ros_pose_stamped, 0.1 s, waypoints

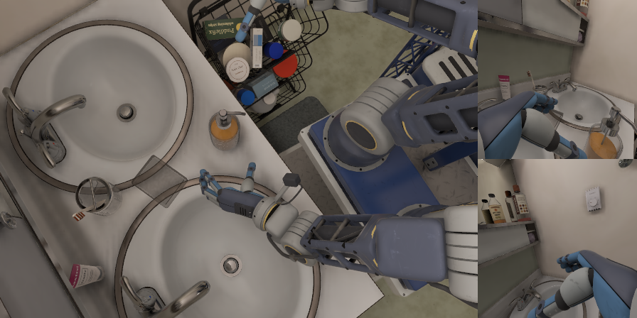R 411 -389 394, 90 9 -42, 17 -97 16, 81, tips 13 -10 103, 18 89 104, 3 90 105, -11 90 102. L 512 -193 179, -23 -79 -57, -95 31 -6, 81, tips 13 10 103, 18 -89 104, 3 -89 105, -11 -90 102. Camera 579 -43 964, -12 -20 -97, -87 49 1
right_pose: {position: {x: 0.4111, y: -0.3889, z: 0.3942}, orientation: {x: 0.836, y: 0.116, z: 0.536, w: 0.022}}
right_gripper: {position: 0.0806}
right_thumb: {thumb_x: 0.0125, thumb_y: -0.0103, thumb_z: 0.1033}
right_index: {index_x: 0.0178, index_y: 0.0890, index_z: 0.1043}
right_middle: {middle_x: 0.0033, middle_y: 0.0896, middle_z: 0.1053}
right_ring: {ring_x: -0.0106, ring_y: 0.0899, ring_z: 0.1022}
left_pose: {position: {x: 0.5118, y: -0.1935, z: 0.1788}, orientation: {x: 0.508, y: -0.725, z: 0.293, w: 0.361}}
left_gripper: {position: 0.0806}
left_thumb: {thumb_x: 0.0126, thumb_y: 0.0103, thumb_z: 0.1033}
left_index: {index_x: 0.0177, index_y: -0.0890, index_z: 0.1043}
left_middle: {middle_x: 0.0033, middle_y: -0.0895, middle_z: 0.1053}
left_ring: {ring_x: -0.0106, ring_y: -0.0901, ring_z: 0.1021}

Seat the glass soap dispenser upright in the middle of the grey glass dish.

right_pose: {position: {x: 0.4112, y: -0.3887, z: 0.3943}, orientation: {x: 0.836, y: 0.116, z: 0.536, w: 0.021}}
left_pose: {position: {x: 0.4815, y: -0.2466, z: 0.1431}, orientation: {x: 0.524, y: -0.732, z: 0.254, w: 0.354}}
